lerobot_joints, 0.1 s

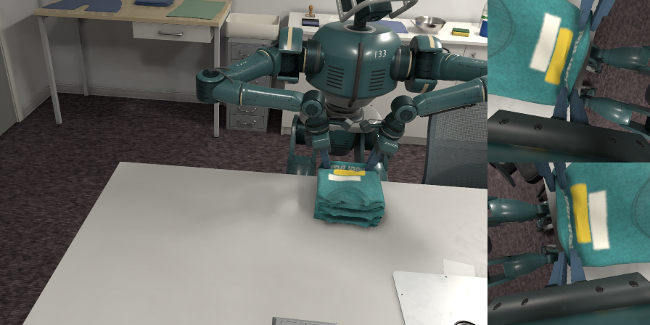R joints 83 44 -90 128 -89 73 -10, 314 -74 807, -11 29 -95, 99 5 -10, 8. L joints 106 36 -115 128 -83 53 -1, 315 53 807, -7 -29 -95, -100 -3 9, 7. Torso joints 267. Base. Camera 1613 -212 1559, -86 -7 -51, -11 99 3
{"right_j1.pos": 82.9, "right_j2.pos": 44.3, "right_j3.pos": -90.5, "right_j4.pos": 128.0, "right_j5.pos": -89.0, "right_j6.pos": 72.6, "right_j7.pos": -9.6, "right_grip.pos": 7, "left_j1.pos": 106.4, "left_j2.pos": 35.5, "left_j3.pos": -115.1, "left_j4.pos": 127.5, "left_j5.pos": -82.8, "left_j6.pos": 53.1, "left_j7.pos": -1.3, "left_grip.pos": 6, "t1.pos": 267.1, "forward.pos": 0.0, "left.pos": 0.0, "turn_left.pos": 0.0}

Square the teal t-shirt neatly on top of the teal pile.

{"right_j1.pos": 82.8, "right_j2.pos": 45.3, "right_j3.pos": -91.6, "right_j4.pos": 132.8, "right_j5.pos": -97.7, "right_j6.pos": 71.1, "right_j7.pos": -5.3, "right_grip.pos": 8, "left_j1.pos": 108.1, "left_j2.pos": 34.9, "left_j3.pos": -117.0, "left_j4.pos": 132.4, "left_j5.pos": -94.2, "left_j6.pos": 51.7, "left_j7.pos": 7.7, "left_grip.pos": 7, "t1.pos": 267.0, "forward.pos": 0.0, "left.pos": -0.1, "turn_left.pos": 0.0}
